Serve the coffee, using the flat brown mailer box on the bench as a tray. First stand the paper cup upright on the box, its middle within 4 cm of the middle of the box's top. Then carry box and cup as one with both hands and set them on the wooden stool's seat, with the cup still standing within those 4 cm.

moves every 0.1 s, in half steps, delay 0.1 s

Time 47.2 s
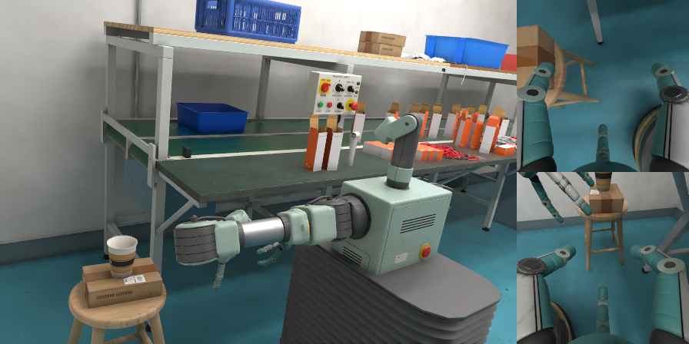C517 R520678591417541462483546587089t500447647i545526647m454526647e634655639 L482675554468583546561481577142t500582646i571459647m429459647e480609462

done
